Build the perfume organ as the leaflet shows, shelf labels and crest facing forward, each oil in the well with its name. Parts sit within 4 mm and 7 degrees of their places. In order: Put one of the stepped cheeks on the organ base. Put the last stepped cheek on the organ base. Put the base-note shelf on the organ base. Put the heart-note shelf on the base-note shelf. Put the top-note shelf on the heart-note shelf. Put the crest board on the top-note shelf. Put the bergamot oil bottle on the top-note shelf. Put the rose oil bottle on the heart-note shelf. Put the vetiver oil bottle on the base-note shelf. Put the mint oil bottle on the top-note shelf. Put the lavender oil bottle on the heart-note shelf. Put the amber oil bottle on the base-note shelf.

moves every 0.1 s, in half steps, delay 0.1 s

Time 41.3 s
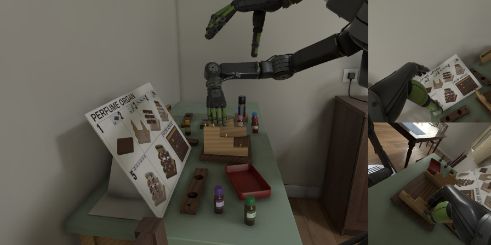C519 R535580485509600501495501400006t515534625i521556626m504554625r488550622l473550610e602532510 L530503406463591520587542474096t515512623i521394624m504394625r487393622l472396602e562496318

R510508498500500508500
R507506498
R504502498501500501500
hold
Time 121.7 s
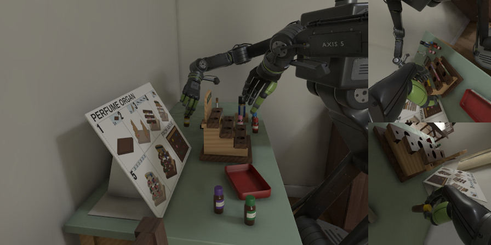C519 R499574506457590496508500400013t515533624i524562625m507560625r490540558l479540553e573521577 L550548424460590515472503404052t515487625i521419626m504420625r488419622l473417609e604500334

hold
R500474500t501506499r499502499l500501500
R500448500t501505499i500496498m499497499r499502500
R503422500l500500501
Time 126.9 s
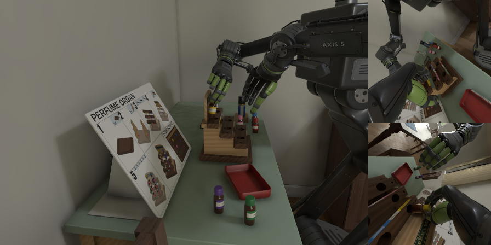C519 R523548455447583482510485402014t515532625i524562626m507559626r490542559l478541554e558519561 L550548423460590515472503404052t515487625i521419626m504420625r488419622l473417609e604500334

hold
hold
hold
L501498501
hold
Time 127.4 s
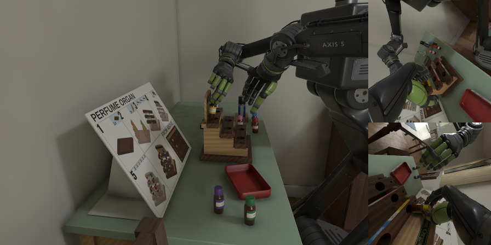C519 R523548454445581481510484402014t515532625i524562626m507559626r490542559l478541554e559520561 L550548423460590515472503404052t515487625i521419626m504420625r488419622l473417609e604500334

hold
R502496504495500506500
R502496504489502515500
R503500503488502516500
R504500501491500513500
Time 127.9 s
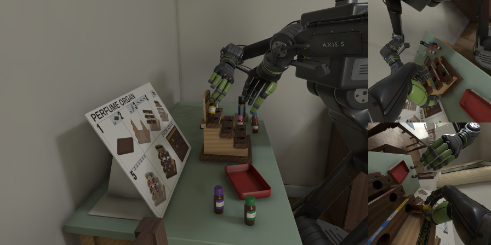C519 R523548455440576477511480403014t515532625i524562626m507560626r490542559l478541554e561522563 L550548423460590515472503404052t515487625i521419626m504420625r488419622l473417609e604500334

R503500503493500507500
R501498501497500503500
hold
R501498501
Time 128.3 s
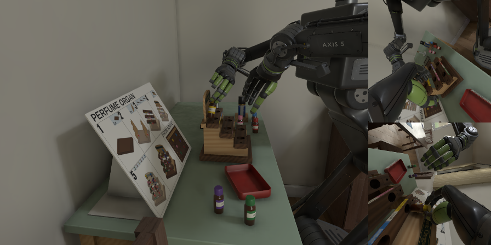C519 R523548455436573475512476404014t515532625i524562626m507560626r490542559l478541554e563526564 L550548423460590515472503404052t515487625i521419626m504420625r488419622l473417609e604500334

hold
hold
hold
R501498501496500504500
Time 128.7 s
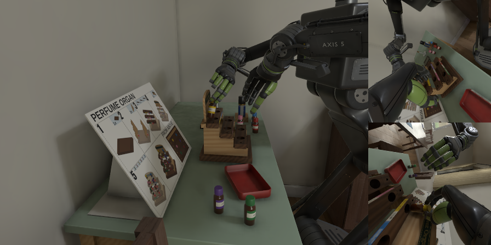C519 R523548455436573475512477403014t515532625i524562626m507560626r490542559l478541554e563525564 L550548423460590515472503404052t515487625i521419626m504420625r488419622l473417609e604500334

R503496503493500507500
R502496504493500507500
R502496504493500507500
R501500501495500506500
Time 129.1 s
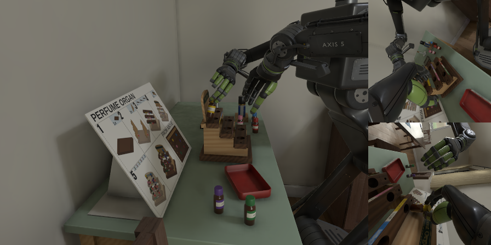C519 R522548455433569472513473405014t516532625i524562626m507560626r490542559l478541554e565528565 L550548423460590515472503404052t515487625i521419626m504420625r488419622l473417609e604500334

R501506501
R501508501
R501510501
R501510501
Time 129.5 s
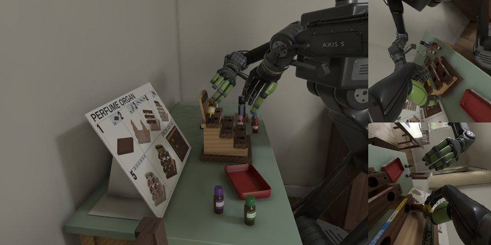C519 R522549455432567470513472405014t516532625i524562626m507560626r490542559l478541554e566530566 L550548423460590515472503404052t515487625i521419626m504420625r488419622l473417609e604500334

R501512501
R500514503t501506498
R500512503t502507498i499496498
R500510503i499495498m499497499l501500499
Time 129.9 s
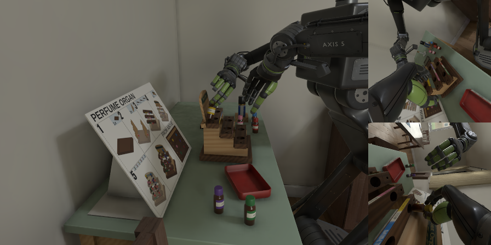C519 R523551455432566470514471405013t515532625i524562626m507559626r490542559l478541554e567531566 L550548423460590515472503404052t515487625i521419626m504420625r488419622l473417609e604500334

Rr500500499
hold
Rm500498499
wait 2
R503494500504502496500e489484498
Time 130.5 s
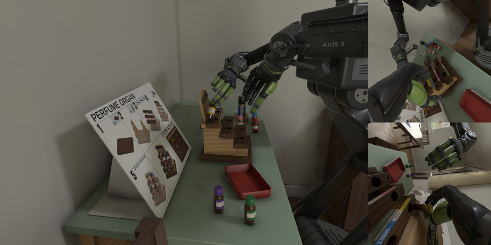C519 R523551455431566470514471405013t515532624i524562625m506559626r490542558l479541553e567531566 L550548424460590515472503404052t515487625i521419626m504420625r488419622l473417609e604500334

R506484500508500494500e480468495
R503478497514500488500e470458486
R503480497520500481500t501505499i499496499m500499499
R501484496523500478500
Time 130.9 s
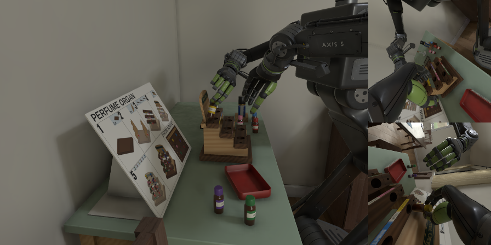C519 R523549455435572474512476404013t515532625i524562625m506559626r490542558l479541553e563526564 L550548423460590515472503404052t515487625i521419626m504420625r488419622l473417609e604500334

R500488497523500478500t501506499i499495499
R500490497523500478500t501507498m500498499
R500492497522500479500m500498500
R500494500518500484500t501505499i499496499
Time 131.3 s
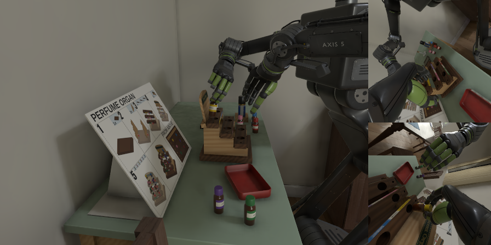C519 R523548454449585488509492401014t515532625i524562626m506559625r490542558l479541553e556515558 L550548423460590515472503404052t515487625i521419626m504420625r488419622l473417609e604500334

R500496500511500488500r500500501l500500501
R501498501505500494500
Rm500499499
hold
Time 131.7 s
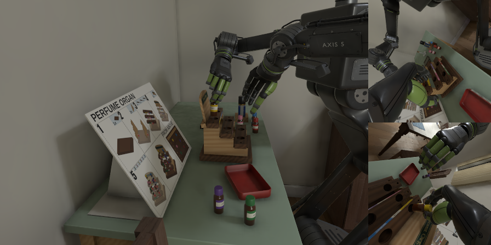C519 R523547454457590496509500400014t515532625i524562626m506559626r490542559l479541553e553511554 L550548423460590515472503404052t515487625i521419626m504420625r488419622l473417609e604500334

hold
hold
R502504504504500498500
R500510506508500494500
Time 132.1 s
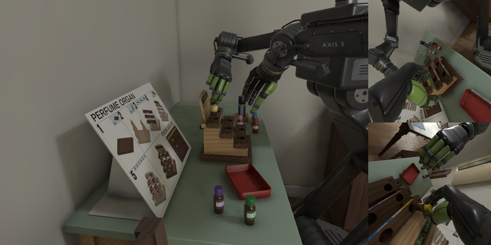C519 R523547454457590497509500400014t515532625i524562626m506559625r490542559l479541554e553511553 L550548423460590515472503404052t515487625i521419626m504420625r488419622l473417609e604500334

R502510504
R503508503
R503508503
R502508504
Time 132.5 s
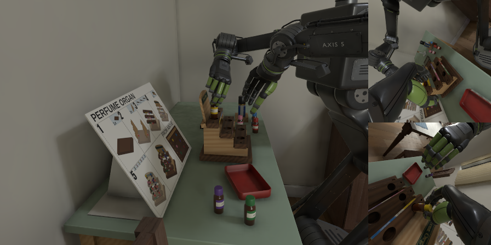C519 R523550455459591500509504400014t515532625i524562626m506559625r490542559l479541554e552511552 L550548423460590515472503404052t515487625i521419626m504420625r488419622l473417609e604500334

R502510504
R501512501
R501510501
R501506501t500505499
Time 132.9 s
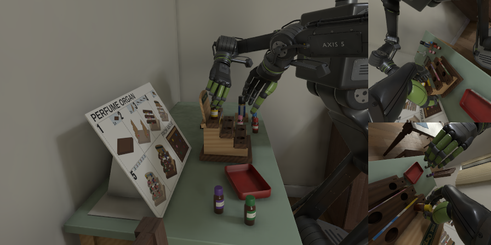C519 R523553455459591500508504400014t515532625i524562626m506559625r490542559l479541554e552513552 L550548423460590515472503404052t515487625i521419626m504420625r488419622l473417609e604500334

hold
hold
hold
hold
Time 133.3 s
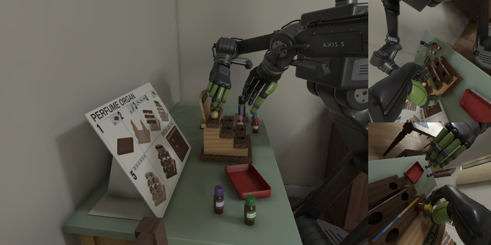C519 R523554455459591500509504400014t515532625i524562626m506559625r490542559l479541554e552513552 L550548423460590515472503404052t515487625i521419626m504420625r488419622l473417609e604500334

hold
Rt500503499i500498499
R503500503t501500500i500499500m500499500
Rt500498500i500502500m500502500
Rt500496500i500505500m500505500
Rt500491500i500510500m500511500r500499502l500500501
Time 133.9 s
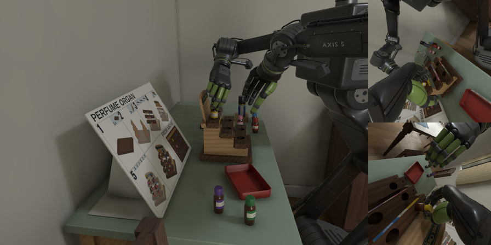C519 R523554455459591500509504400016t515531625i524563626m506560626r490542559l479541554e552513553 L550548423460590515472503404052t515487625i521419626m504420625r488419622l473417609e604500334

R501498501t500493500i500508500r500500502l500500502
Ri500503500m500505500r500500502l500500503
Ri500499500r500500502l500500502
Rt500500499r500500502l500500502
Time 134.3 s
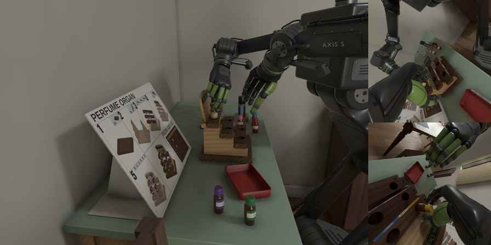C519 R523554455459591500509504400033t515523625i524571626m506570626r490542561l478541555e552513553 L550548423460590515472503404052t515487625i521419626m504420625r488419622l473417609e604500334

Rr500500502
R501490501r500500502l500500501
R501478501r500500502l500500501
R501468501
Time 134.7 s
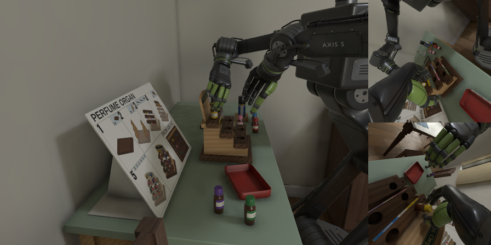C519 R523553455459591500508504400032t515523624i524570626m506570626r490541564l478541558e552513552 L550548423460590515472503404052t515487625i521419626m504420625r488419622l473417609e604500334

R501462501r500499501l500499501
R501454501499502499500r500499501
R500444503496506499500r500499501l501499501
R499450507493514496500l501499501
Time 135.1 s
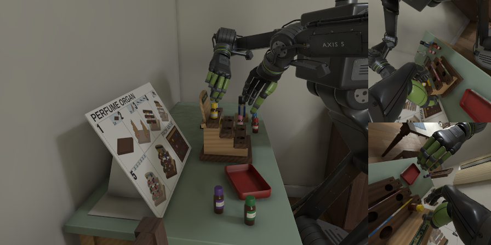C519 R523544455460592499507503400032t515523624i524570626m506570626r490541565l478540559e552509552 L550548423460590515472503404052t515487625i521419626m504420625r488419622l473417609e604500334

R496468510488524495500
R496484513484530494500e509502519
R496492513483532492500e509504517
R495494512483534492500
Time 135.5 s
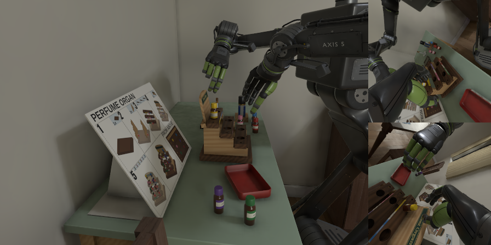C519 R522538456463593498489493401032t515523624i524570626m506570626r490540566l479539560e553507555 L550548423460590515472503404052t515487625i521419626m504420625r488419622l473417609e604500334

R495494512484532491500
R495492512486532492500
R495496512486534492500
R496496510486534492500
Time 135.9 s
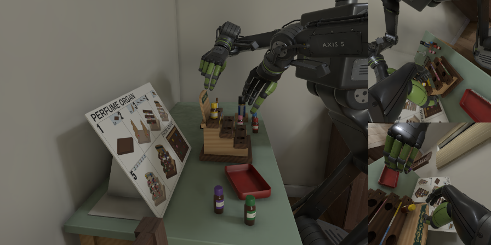C519 R521537458469595494464483408032t515523624i524570626m506570626r490540566l479539560e554509558 L550548423460590515472503404052t515487625i521419626m504420625r488419622l473417609e604500334

R495496512486534492500
R496496513487534491500
R495496512487532491500
R496496510487532491500
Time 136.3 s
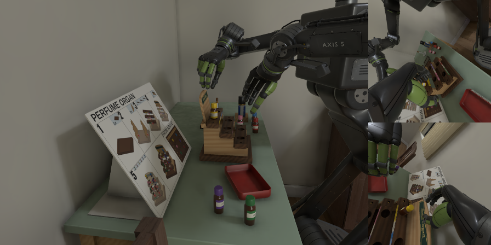C519 R520536461473596491440476423032t515523624i524570626m506570626r490540566l479539560e555512558 L550548423460590515472503404052t515487625i521419626m504420625r488419622l473417609e604500334

R496498510488534489500
R495496512488534489500
R495496512488534489500
R495498512491534489500
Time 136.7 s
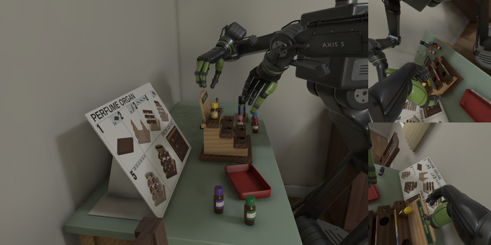C519 R518536463479597487421475443032t515523624i524570626m506570626r490540566l479539560e555515557 L550548423460590515472503404052t515487625i521419626m504420625r488419622l473417609e604500334

R495496512491534489500
R495496512491534489500e494500486
R496498513491534489500e494496486
R495498512492534488500
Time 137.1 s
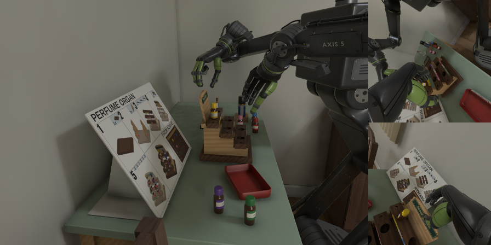C519 R517536465484597485408479468032t515523624i524570626m506570626r490540566l479539560e554516555 L550548423460590515472503404052t515487625i521419626m504420625r488419622l473417609e604500334

R495496512492534488500
R495496512492534488500
R495498512492534488500
R496498510494534486500
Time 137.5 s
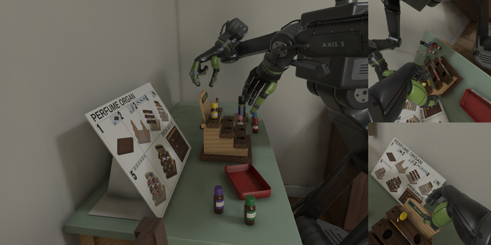C519 R516536467489598482401487494032t515523624i524570626m506570626r490540566l479539560e553516551 L550548423460590515472503404052t515487625i521419626m504420625r488419622l473417609e604500334

R498498511494534486500
R496502510495528487500
R498510509497520492500
R500512506498512496500
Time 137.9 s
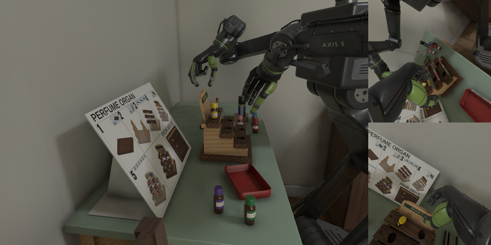C519 R515536469494598479402498517032t515523624i524570626m506570626r490540566l479539560e551517547 L550548423460590515472503404052t515487625i521419626m504420625r488419622l473417609e604500334

hold
R501500501500502500500
hold
hold
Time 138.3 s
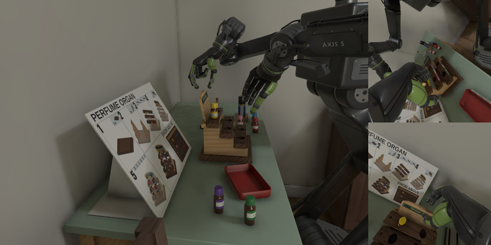C519 R514538469494598479402499522032t515523624i524570626m506570626r490540566l479539560e551518546 L550548423460590515472503404052t515487625i521419626m504420625r488419622l473417609e604500334

hold
R503510503
R504524504
R504532504
R503532503e504510504
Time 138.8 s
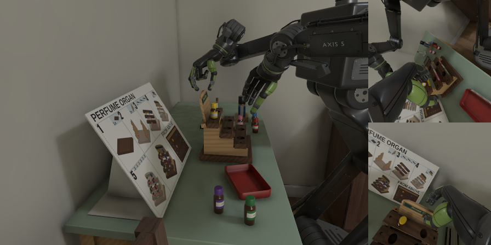C519 R515540469494598479402499521032t515523624i524570626m506570626r490540566l479539560e551520546 L550548423460590515472503404052t515487625i521419626m504420625r488419622l473417609e604500334

R507528501501500499500
R514522499
R522512496
R528504496
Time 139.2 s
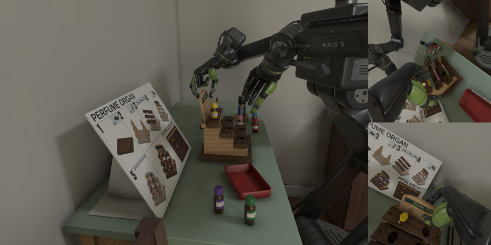C519 R516547469495598480402499521032t515523624i524570626m506570626r490540566l479539560e552522547 L550548423460590515472503404052t515487625i521419626m504420625r488419622l473417609e604500334

R525500496
R517498499
R504498501
R493494505
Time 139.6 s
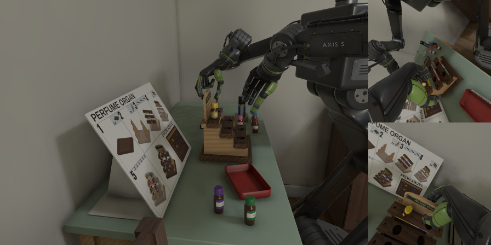C519 R521548468495598480402499521032t515523624i524570626m506570626r490540566l479539560e552523546 L550548423460590515472503404052t515487625i521419626m504420625r488419622l473417609e604500334

R493478505
R497458503
R501450501
R503454503e490462499
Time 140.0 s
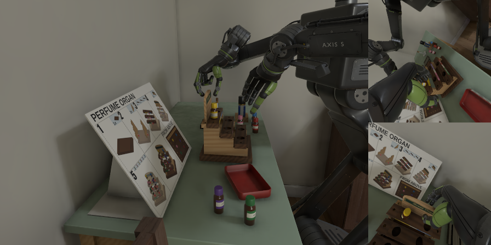C519 R519544468495598479402499521032t515523624i524570626m506570626r490540566l479539560e552521546 L550548423460590515472503404052t515487625i521419626m504420625r488419622l473417609e604500334

R503470503e493468502
hold
hold
hold
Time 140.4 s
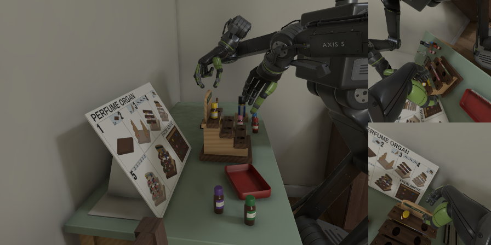C519 R520537468495598480402499521032t515523624i524570626m506570626r490540566l479539560e550516545 L550548423460590515472503404052t515487625i521419626m504420625r488419622l473417609e604500334

hold
R501498501
hold
Lt500504501i501495501m500497501r500503499
Lt500513501i502486501m501489501r500522490l501513500
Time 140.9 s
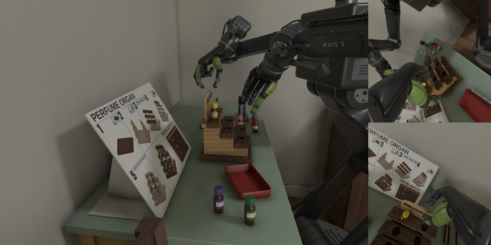C519 R519537468495598480402499521032t515523624i524570626m506570626r490540566l479539560e550516545 L550548423460590515472503404053t515487625i521419626m504420625r488419622l473417609e604500334

Lt500520499i502479499m502481500r501536472l505535488
Lt500520497i502482497m502479499r503535457l506542467
Lm502485499r502517457l504528455
Lr500504475l501509466
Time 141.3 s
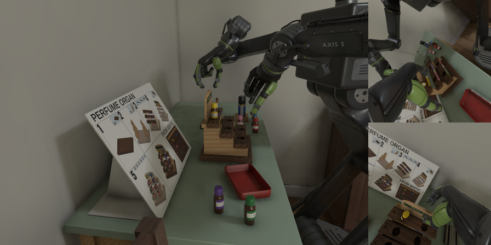C519 R519537468495598480402499521032t515523624i524570626m506570626r490540566l479539560e550516545 L550548423460590515472503404095t515508624i523397625m506398626r489459585l478459586e604500334

Lr500500493l500500484
Lr500500498
Lr501500498l501500498
hold
Lr500500498l500499499
Lt500498501i501498500m500501500
